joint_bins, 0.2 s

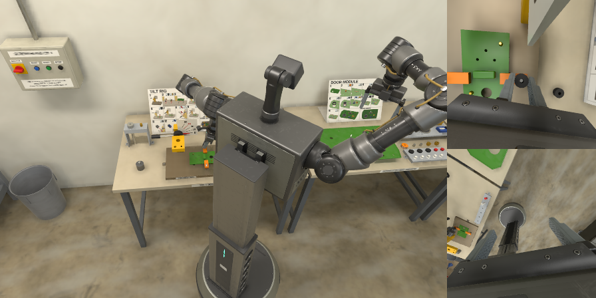R joints -23 147 57 110 -84 53 153, 409 -285 652, 0 0 -100, 0 -100 0, 110. L joints 55 64 -105 108 -70 -32 -99, 258 506 73, -19 29 -94, 82 57 1, 27. Torso joints 914. Base. Camera -694 -361 1341, 56 42 -71, 63 -78 3

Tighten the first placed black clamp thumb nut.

128 128 128 128 128 128 128 255 124 134 118 145 149 90 49 51 128 128 128 128
